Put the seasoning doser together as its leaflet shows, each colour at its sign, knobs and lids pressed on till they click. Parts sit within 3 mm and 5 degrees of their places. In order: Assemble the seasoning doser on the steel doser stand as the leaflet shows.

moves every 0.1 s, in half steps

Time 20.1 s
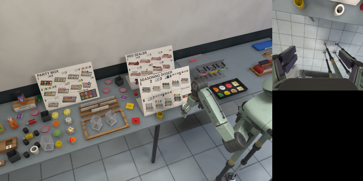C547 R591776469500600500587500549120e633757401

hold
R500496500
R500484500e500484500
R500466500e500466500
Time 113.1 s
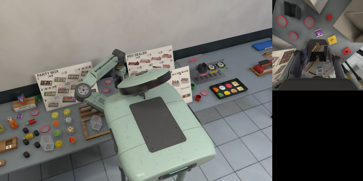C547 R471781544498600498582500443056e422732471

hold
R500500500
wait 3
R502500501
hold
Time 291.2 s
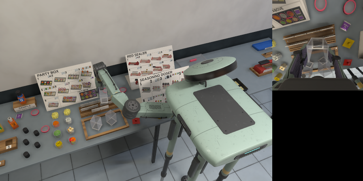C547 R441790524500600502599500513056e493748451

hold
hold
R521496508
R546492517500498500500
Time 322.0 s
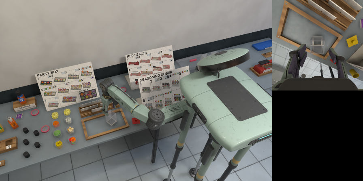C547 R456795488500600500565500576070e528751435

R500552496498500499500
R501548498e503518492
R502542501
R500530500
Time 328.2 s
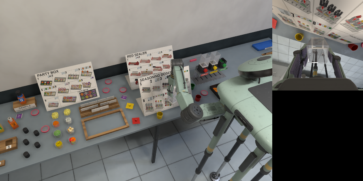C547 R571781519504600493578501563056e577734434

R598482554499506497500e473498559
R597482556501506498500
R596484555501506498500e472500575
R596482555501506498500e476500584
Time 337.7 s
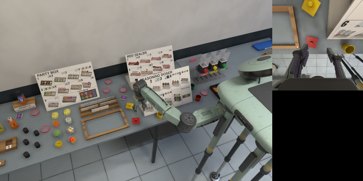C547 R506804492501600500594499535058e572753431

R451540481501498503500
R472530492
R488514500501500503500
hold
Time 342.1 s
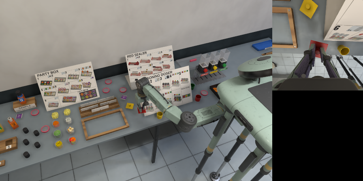C547 R514799497500600498592501539015e573751431

R592460553498492496500e505472503
R592464553498492496500e504468509
R594466556498492496500e502468515
R594468556497492498500e499470521
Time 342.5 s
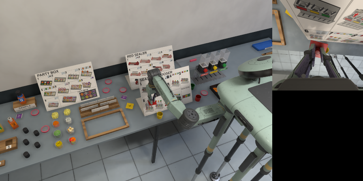C547 R533791509501600496590500544015e574744433

R596470557495492497500e498468527
R594470556498494496500e495470530
R594470556498494496500e496472533
R594468556498494496500e497466538
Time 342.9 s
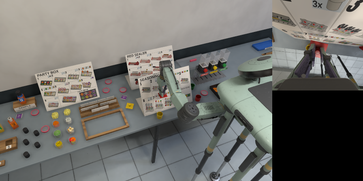C547 R552784521502600494588501548015e573738439

R596468557499494497500e497466543
R593468558499494497500e488484549
R593468558499494497500e481498557
R592466557e481500564
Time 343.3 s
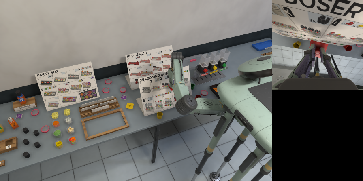C547 R572778533504600493585501552015e571733449

R593464558501496498500e482500571
R592462557
R590462556501498498500e494488578
R590460556503498499500e498490583
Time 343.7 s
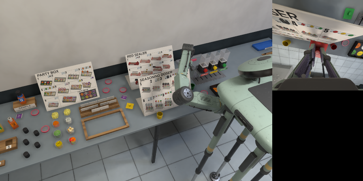C547 R591770546504600493584500554014e569731465

R588460559504498500500
R585462560
R586462563503500502500e521474591
R584464569e523486599
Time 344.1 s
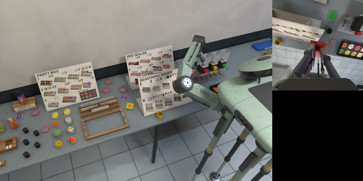C547 R609761559502600495584501555014e571725483

R581468574504500500500
R577470576504498500500e536488598
R572472580e539498604
R568478587504498500500
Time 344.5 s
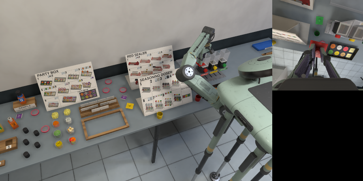C547 R626754575502600497583500555014e579723505

R564484594
R560488594505498503500
R555494589e561504583
R546502581e554520576
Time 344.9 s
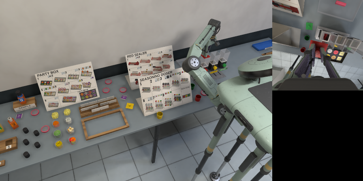C547 R638752595500600499583500556014e592722525

R529512556504498500500e533520549
R514518530
R505512510
R501504503
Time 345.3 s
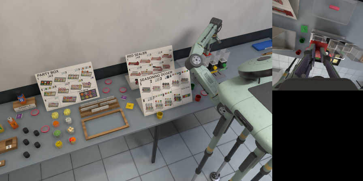C547 R643754603500600500582500557014e596725533

hold
hold
hold
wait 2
R501512498502500501493
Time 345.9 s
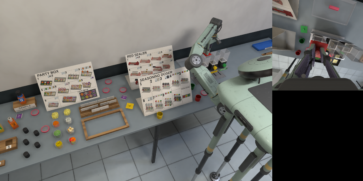C547 R643754603500600500582500557014e596725532

R502524497501500503493
R501524498499500502493
R500518500500500500500
R500510500
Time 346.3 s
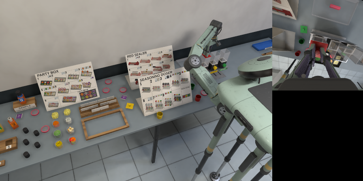C547 R643759603499600501582500557014e595727532

R500506500
R500506500
hold
R500508500
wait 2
R500514500
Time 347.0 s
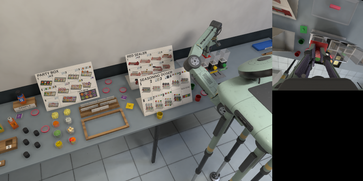C547 R643759603499600501582500557014e594727532

R500520500
R500528500
R499532502
R499532502
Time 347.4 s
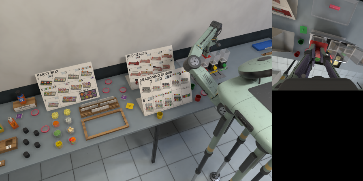C547 R643760603499600502582499557014e594728532

R499530502
R499524502
R499516502
R499510502
R500506500
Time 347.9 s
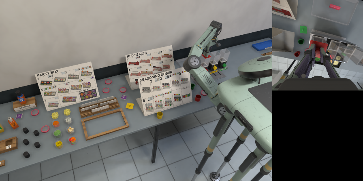C547 R643760603499600502582500557014e594728532

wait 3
R500502500
R499500502499500502514
R500498500
hold
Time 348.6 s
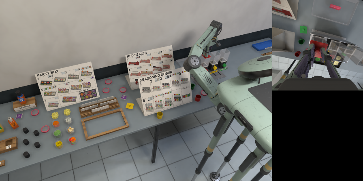C547 R643759603499600501582500557023e594728533

R500500500
Re500494496
hold
hold
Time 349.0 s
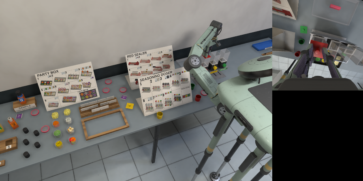C547 R643759603499600501582501557028e595727532

hold
R500480500
R497460498500500500530
R489452488
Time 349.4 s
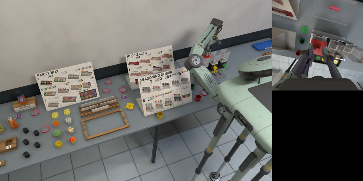C547 R643754602499600501582500557029e596725532

R475458475500502500500
R453472454500506500500e463488453
R432488434500508500500e441498432
R421504423500508500500e428512422
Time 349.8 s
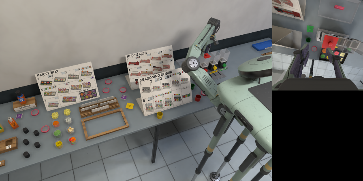C547 R632749591499600502584500554058e589723523

R419514421498508499500e429522421
R423520424498508499500e436526420
R424522425498508499500e442532419
R423524424497508501500e446536420
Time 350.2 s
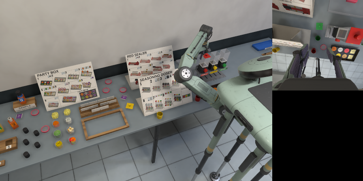C547 R616753575500600502587499549058e575728505

R421526423499508502500e456522404
R424528425499508502500e466512396
R423528424497510501500e471518395
R423528426498510499500e483512395
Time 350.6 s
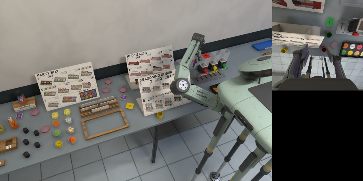C547 R600759559499600502591500542058e568733484

R419530426498508499500e489514392
R420526429498508499500e499506396
R419526433498508499500e504510403
R415528433497508501500e511504406
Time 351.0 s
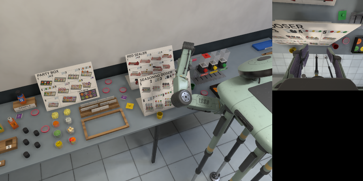C547 R583765543500600502593499537058e567736461

R417526437497508501500e514508417
R413524439499508502500e521498424
R411524442499508502500e517508435
R407526442497508501500e511516448
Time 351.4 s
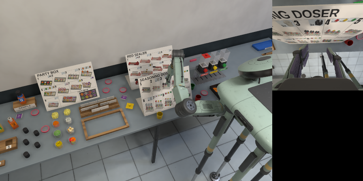C547 R565770530500600501595499531058e571737445

R408526447497508501500e515504457
R406524451497508501500e513502468
R402520453497508501500e504510482
R398520460496508500500e495518497
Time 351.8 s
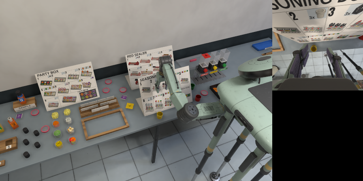C547 R544775519501600500597499525058e573739438

R396522463496508500500e490518508
R399520470496508500500e493500515
R396520473496508502500e495486523
R393520478496508502500e488494535
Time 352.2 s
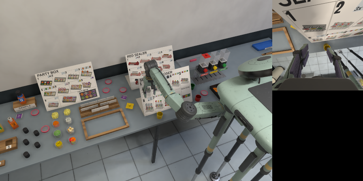C547 R523779512502600497598498520058e571740441

R393524483496506502500e481508545
R395528491496506502500
R397534499498508503500
R406544515501508503500
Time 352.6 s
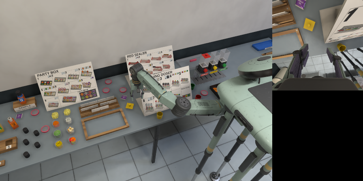C547 R501786509503600495599498514058e566744452

R419556532501506503500
R447564554502506504500
R474568571505504503500e488530556
R491570572507502504500
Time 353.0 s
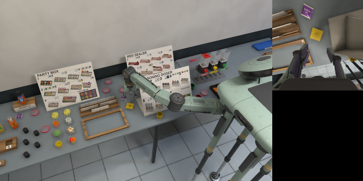C547 R491799520502600497599498511058e562751467

R494568562507502504500
R497556543
R500536523
R500516507
